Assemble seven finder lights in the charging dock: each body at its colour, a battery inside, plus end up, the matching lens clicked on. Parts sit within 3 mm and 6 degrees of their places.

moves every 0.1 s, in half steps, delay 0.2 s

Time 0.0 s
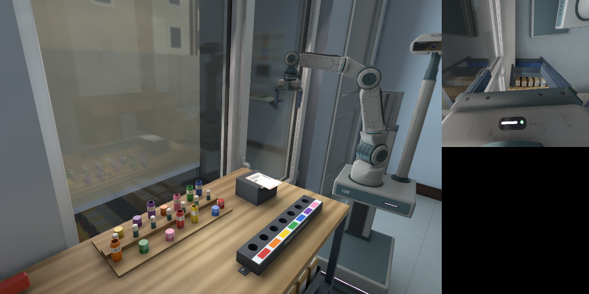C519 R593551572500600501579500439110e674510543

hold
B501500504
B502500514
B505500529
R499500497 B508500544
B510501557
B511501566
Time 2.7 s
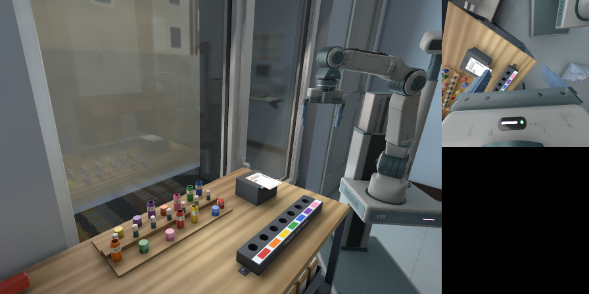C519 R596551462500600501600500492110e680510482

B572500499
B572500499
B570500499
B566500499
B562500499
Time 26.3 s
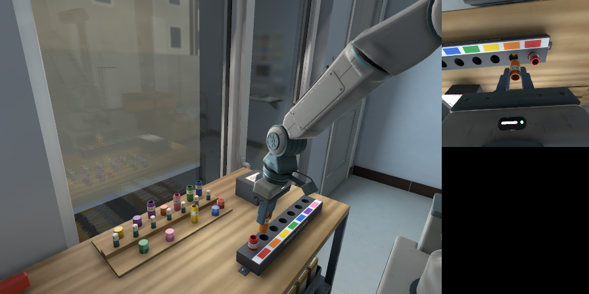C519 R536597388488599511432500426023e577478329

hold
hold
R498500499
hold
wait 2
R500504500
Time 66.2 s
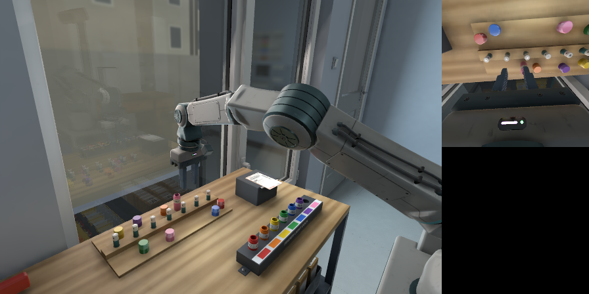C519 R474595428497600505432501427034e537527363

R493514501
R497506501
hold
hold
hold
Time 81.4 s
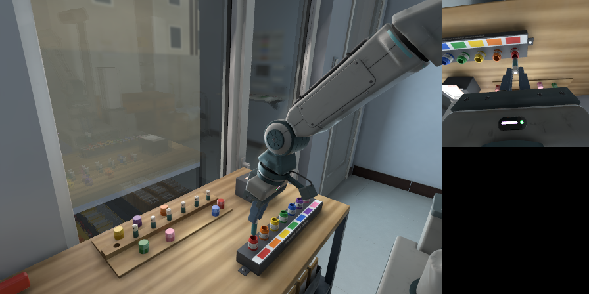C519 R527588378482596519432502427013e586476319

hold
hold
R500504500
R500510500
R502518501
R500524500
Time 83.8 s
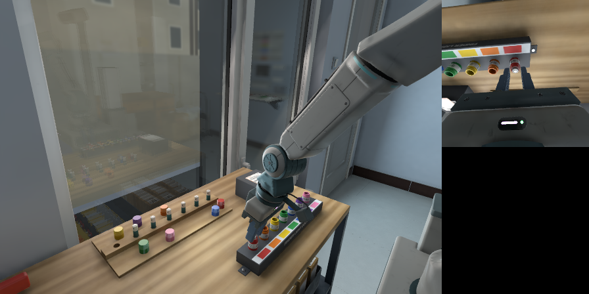C519 R527601378482596519432502427024e577479322

R464462506
R431472512
R402486517499500497500
R392494519497500497500
R388500519495500498500e414556500
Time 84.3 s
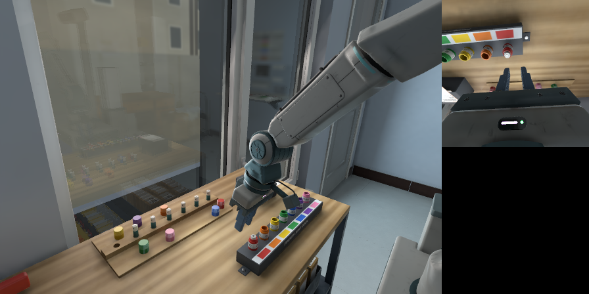C519 R512594381483597519432503427024e572482319

R385500520495500498500
R386500519495500498500
R388500519495500498500
R388500519493500497500
R386500519495500496500
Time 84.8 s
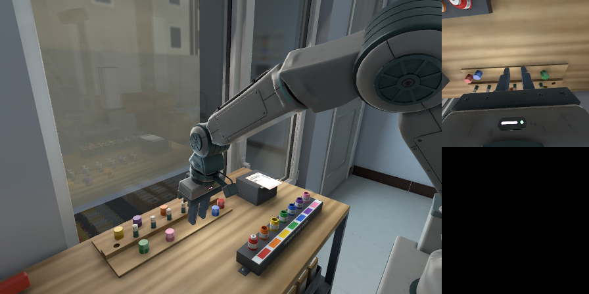C519 R482594385487598514432501427024e551498322

R385500520495500496500
R388502519
R396512521497500501500
R407522517497498501500
R438528511
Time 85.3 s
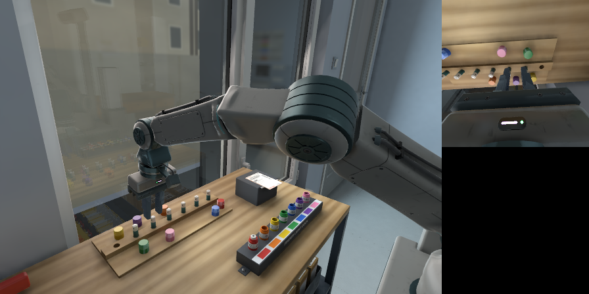C519 R456595389490599511432501427024e534520335

R471528506
R493516501
R497506501
hold
hold
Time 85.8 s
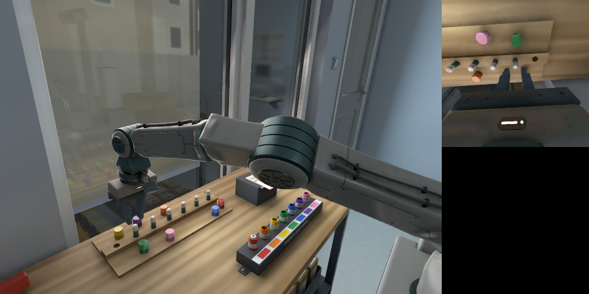C519 R448601391490599510433500426024e530531342

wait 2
R500510500
R500520500
R501524498
R501520498
R500514500
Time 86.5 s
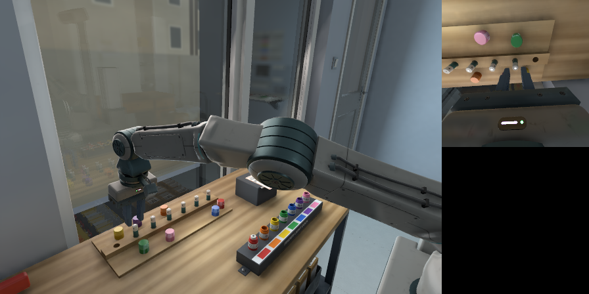C519 R448604391490599510432500426024e529532342

hold
hold
R500498500500500500484
hold
hold
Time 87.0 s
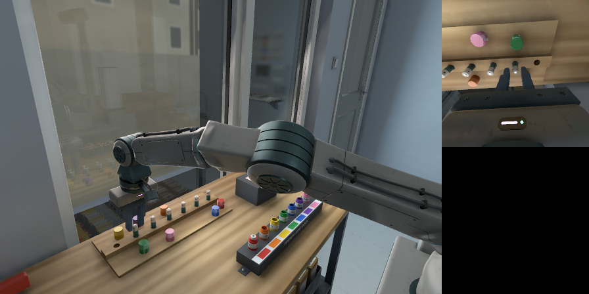C519 R448606391490599510433500426020e529533342

hold
hold
R501500498500500500495
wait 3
R500482500
R502462501
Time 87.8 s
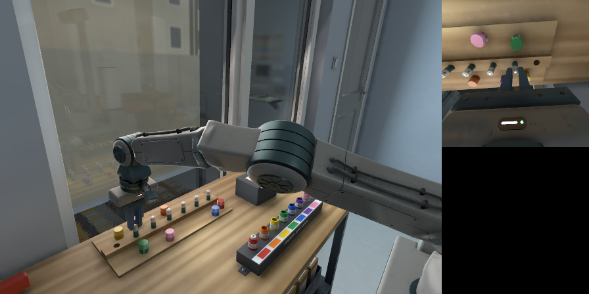C519 R448606391490599510433500426013e529533341

R511434500
R524420500e516452483
R552422497e530426463
R579440496
R597456494
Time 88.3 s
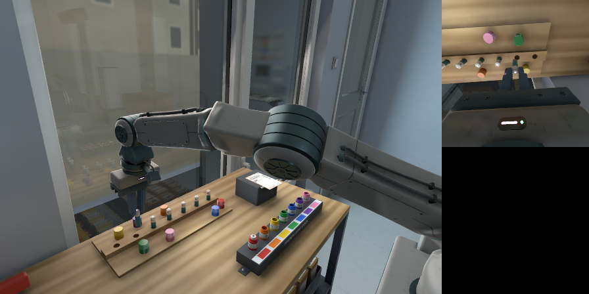C519 R453590391490599510433500426013e533522338

R604468494
R607480496
R609486497
R608492494
R608496494
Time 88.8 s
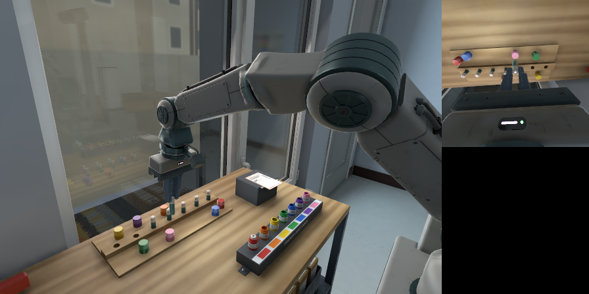C519 R482582390489599510433500426013e549499328

R608500494
R609500497e566450486
R608500494
R608500494
R609500497
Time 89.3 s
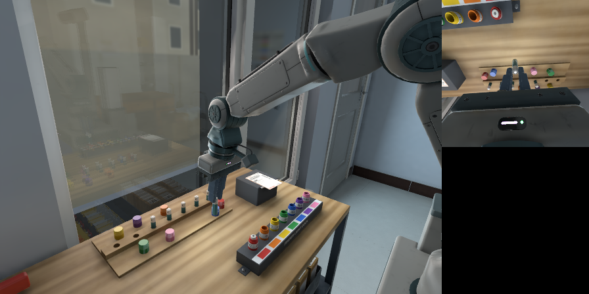C519 R511582389489599510433500426013e567484324

R607504496
R595516495
R579526496
R547530497
R520526500
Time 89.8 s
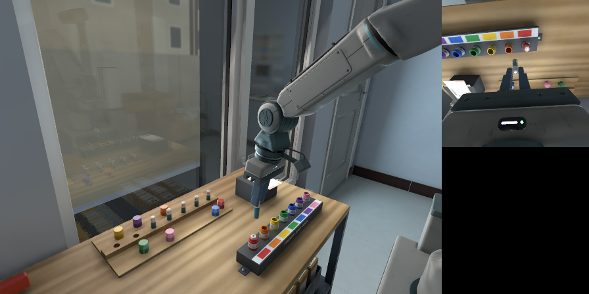C519 R533585388489599510433500426013e585475327

R504518500
hold
hold
R498500499
hold
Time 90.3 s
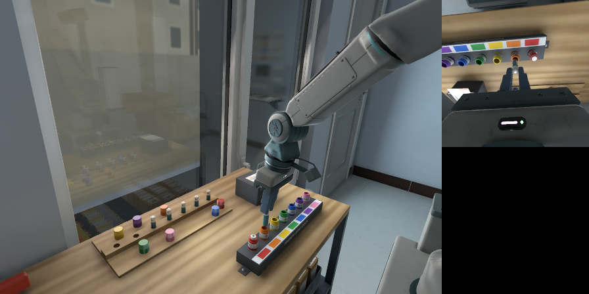C519 R536589388490599510433501426013e584475327

hold
hold
R500504500
R500510500
R500518500
R500524500
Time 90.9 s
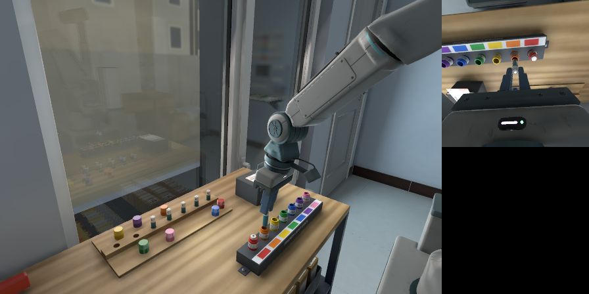C519 R536590388490599510433501426013e583476328

R500532500
R500538500
R500538500
R500532500
R500522500
